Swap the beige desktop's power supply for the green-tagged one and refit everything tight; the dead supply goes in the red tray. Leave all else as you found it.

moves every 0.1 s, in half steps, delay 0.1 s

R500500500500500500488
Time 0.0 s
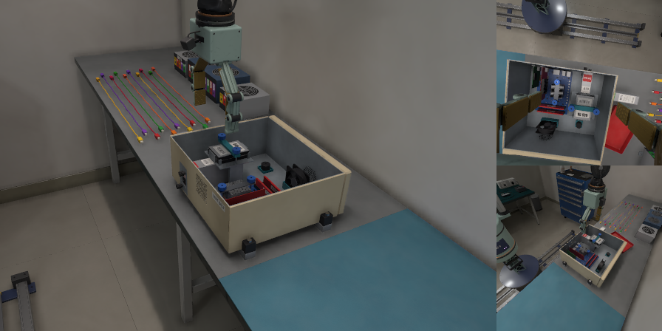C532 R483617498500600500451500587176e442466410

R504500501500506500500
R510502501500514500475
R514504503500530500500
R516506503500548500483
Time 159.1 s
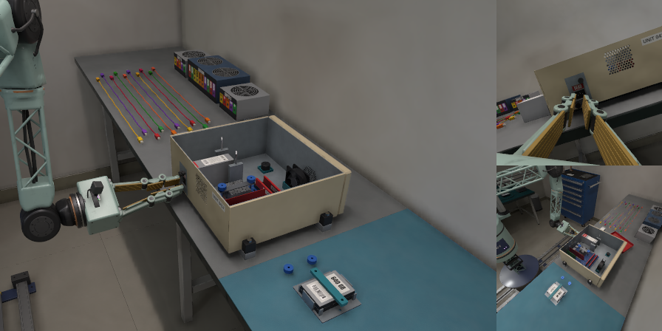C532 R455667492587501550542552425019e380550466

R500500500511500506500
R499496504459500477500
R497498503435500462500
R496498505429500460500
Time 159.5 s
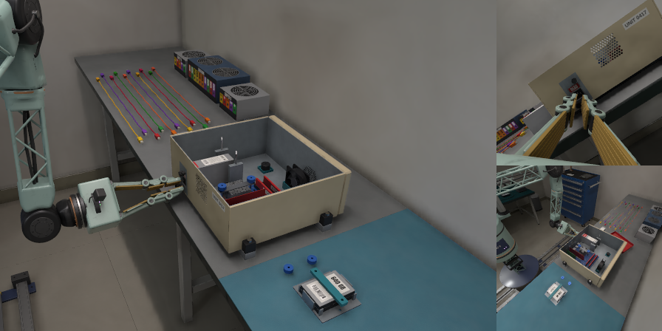C532 R455667492587501549538561431013e380550466

R496498505429498460494
R496500505429498460500
R496502505432498459500
R496502505431498461500
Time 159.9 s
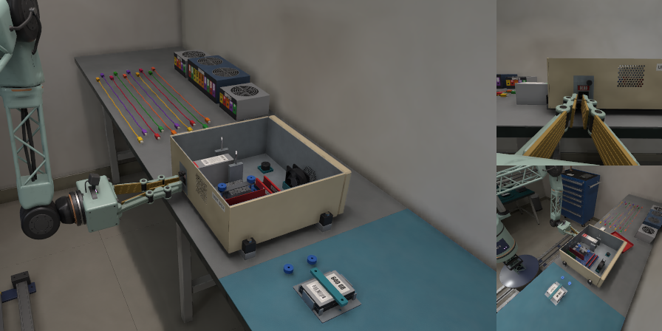C532 R454667493587501549549506413013e379549466

R496502505431498461500
R496504505430498463500
R496506505431500461500
R497506503436498465500
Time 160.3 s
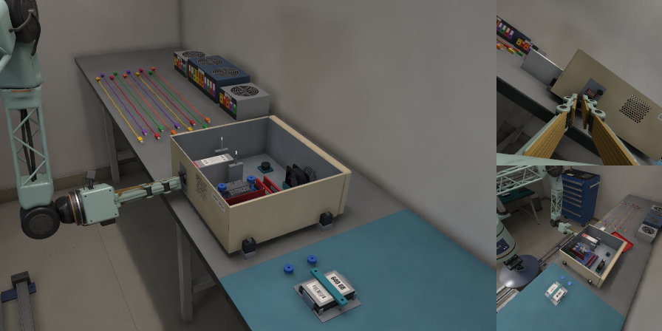C532 R454667494587500549542448425013e379550466

R497504501459498477500
hold
hold
hold
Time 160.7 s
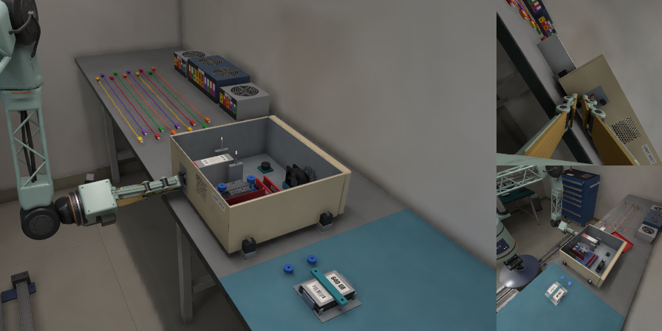C532 R453668495587500549530422446013e378550466

R501498498528500518510
R502496494558500535506
R502496494571500540500
R504498495569500539500
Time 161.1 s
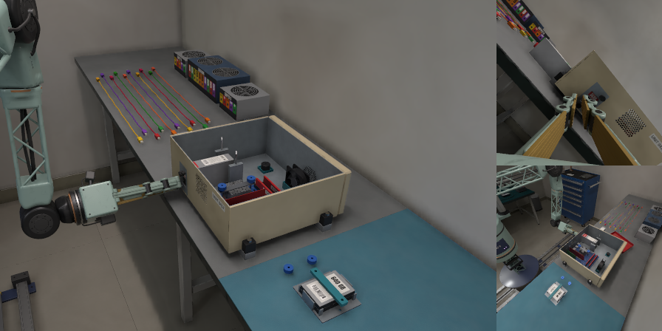C532 R454667494587501549540439432019e379549466

R504498495569502539500
R505498493569502539500
R502500494569500539500
R505500493569500539500
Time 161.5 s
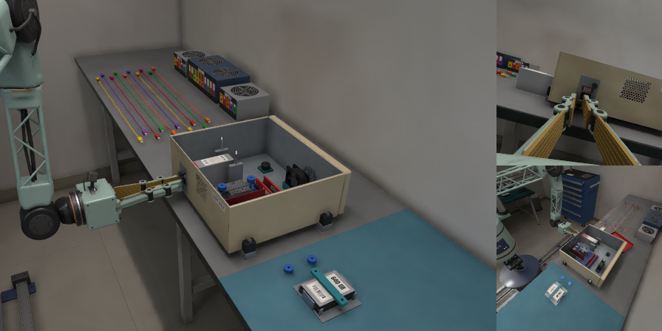C532 R454667493587501549549494413019e379549466

R505502493569502539500
R504504495569502539500
R503504497569500539500
R503504497558500533490
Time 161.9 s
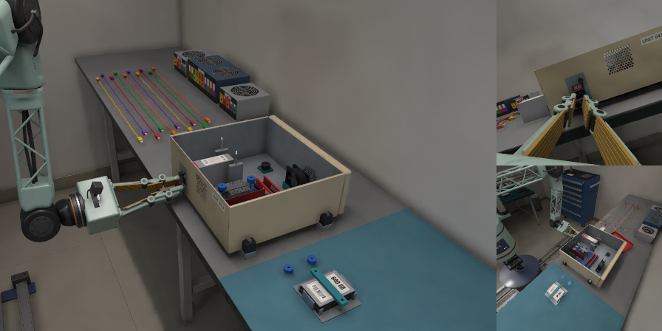C532 R455668492587500549542552425019e380550467

R501500498511500506500
R497498501459500477500
R497496503434500464500
R496498505429500460500
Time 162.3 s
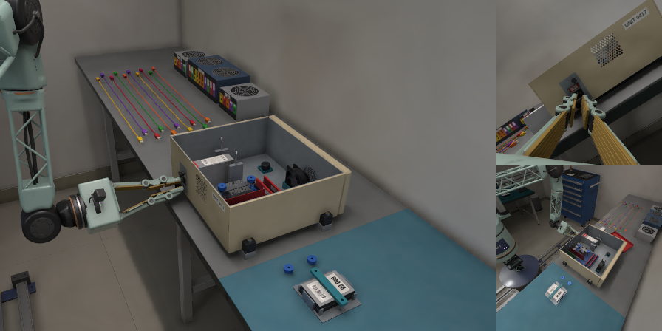C532 R455667492587500550539562432013e380550467

R496498505428500458494
R496500505428498458500
R494500504429498460500
R492502504431498461500
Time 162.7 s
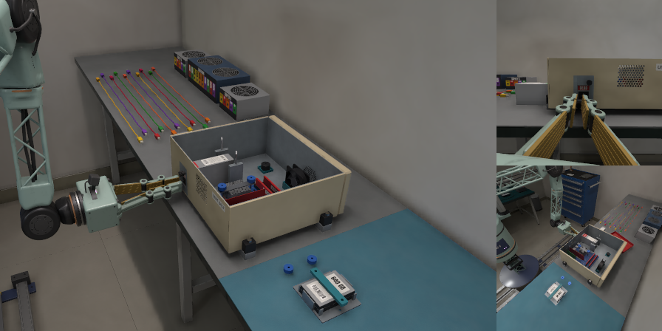C532 R454667493587500549549506413013e379549466

R492502504431500461500
R491504501429498460500
R489504500429498460500
R490506499434498464500
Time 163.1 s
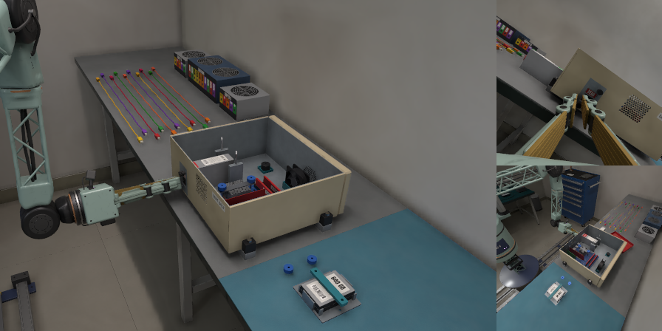C532 R454667494587500549542448425013e379550466

R491504497460500480500
R491502495485500495500
hold
hold
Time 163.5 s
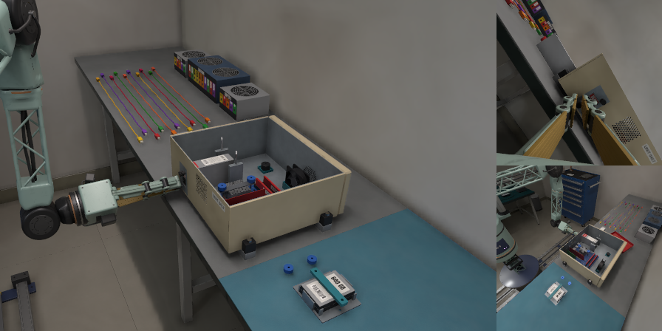C532 R453668495587500550531422446013e379550466

R494498494530502517510
R494496492558502533506
R497496490568500541500
R502496494568500541500
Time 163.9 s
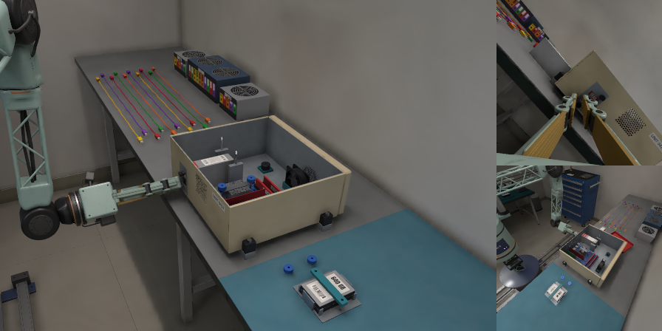C532 R453668494587500549539439431022e378550466

R508498496568502541500
R506498496569502539500
R506500494569502539500
R505502493569500539500
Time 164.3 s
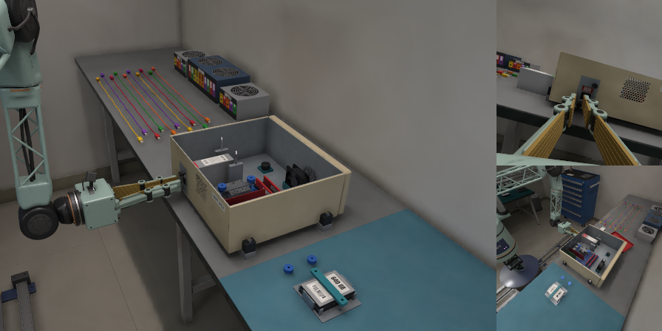C532 R454667493587501549549494413019e379549466

R504502495569500539500
R506502496569502539500
R506504496569502539500
R503504497560500534490
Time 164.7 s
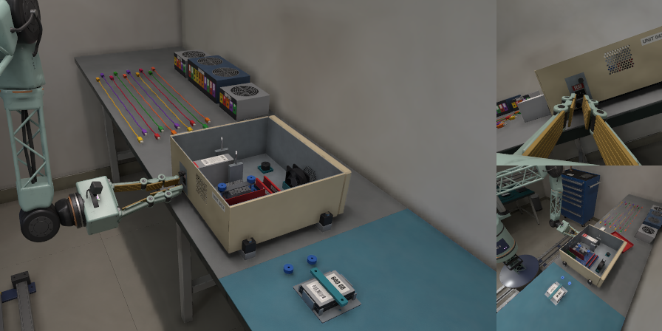C532 R455667491587501549542552425019e380550466

R502502501511500506500
R499498504459500477500
R498496506435500462500
R498498506429500460500
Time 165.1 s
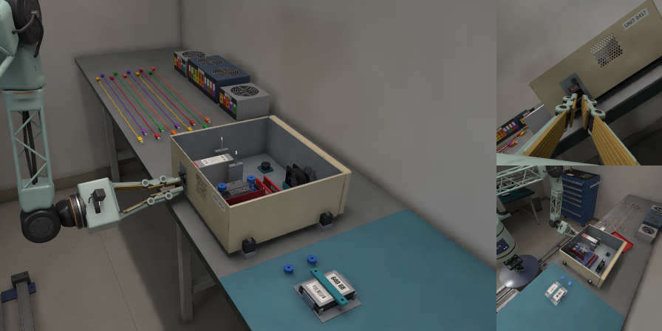C532 R455667491587501549539562432013e380550467

R496498505429500460494
R496500505429498460500
R496502505430498458500
R494502504431498461500
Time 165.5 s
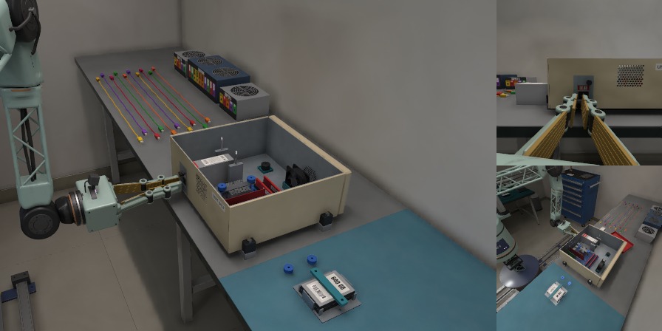C532 R454667493587501549549506413013e379549466

R492502504431500461500
R493504502429498462500
R491506501429498460500
R491506501436498465500
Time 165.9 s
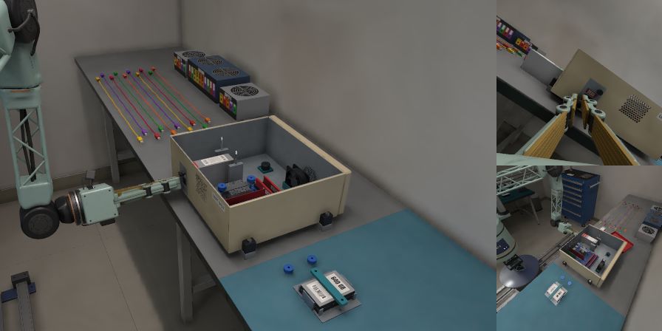C532 R454667494587500549542448426013e378550466

R492504499460500480500
hold
hold
R493500495505500504510
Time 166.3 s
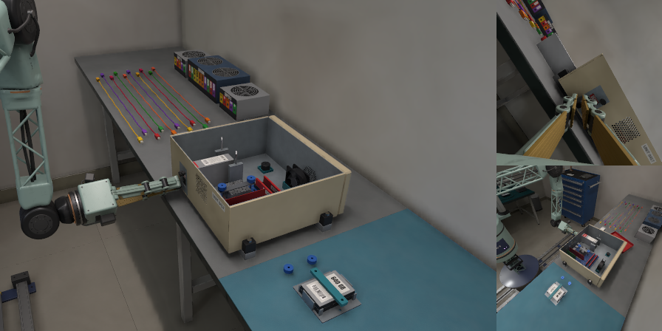C532 R453668495587501549531422446013e378550466

R496498494528500516506
R496498492554500532500
R498496493569500539500
R504496495570502542500
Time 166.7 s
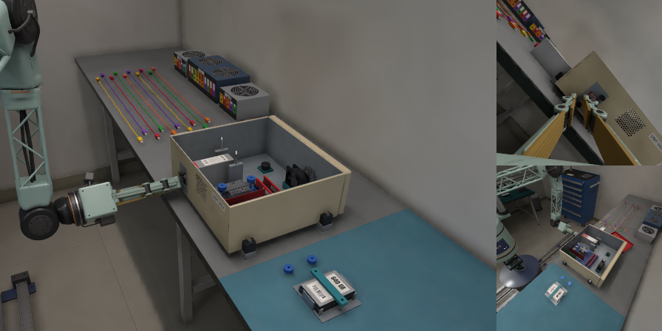C532 R453668494587501550539438432023e378550466

R506498494568502541500
R505498493569502539500
R506500496569500539500
R506500496569500539500
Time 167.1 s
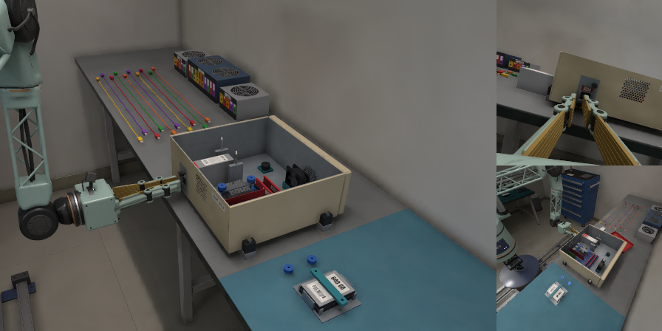C532 R454667493587501549549494413019e379549466

R506502494569502539500
R504504495569502539500
R504504495569500539500
R503504497558500533490
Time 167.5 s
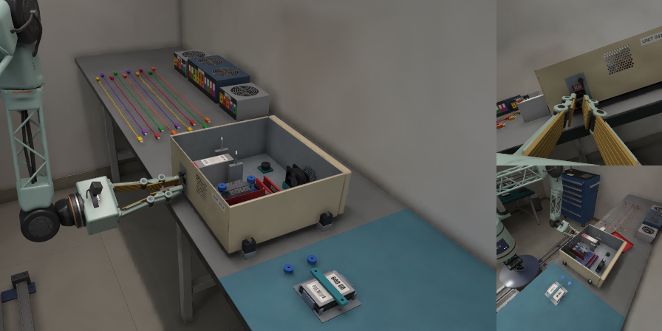C532 R455667491587501549542552425019e380550466

R502502501511500506500
R499498504459500477500
R499496504434500464500
R498498506429500460500
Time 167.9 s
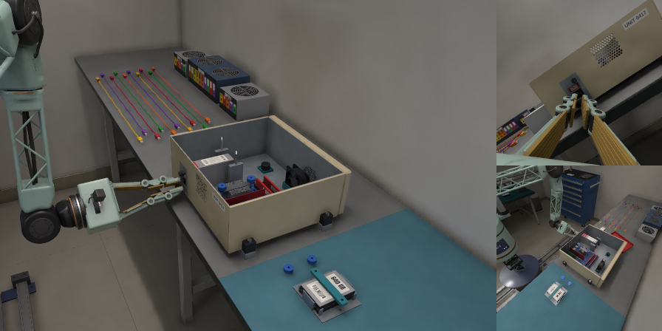C532 R455667491587500550539562432013e380550467

R498498506430500458494
R495500507430498458500
R496500505429498460500
R494502504429498460500
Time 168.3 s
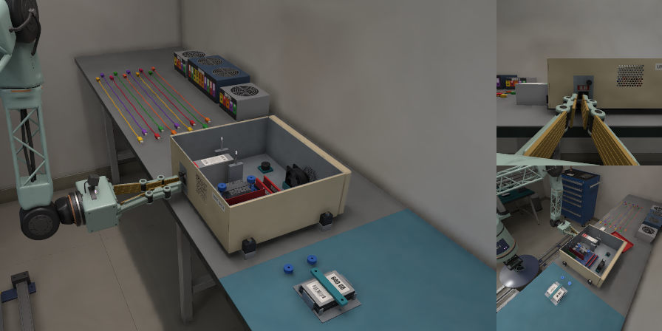C532 R454667493587500549549506413013e379549466

R494502504431498461500
R492504504429498460500
R491506501427498460500
R491506501434498464500
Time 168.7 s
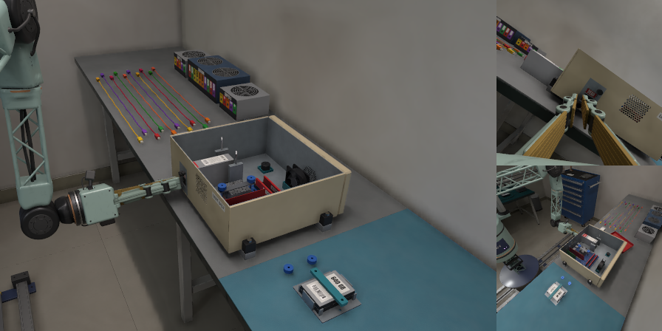C532 R453667494587500549542448425013e378550466

R492504497460498480500
hold
R493500495498500499500
hold
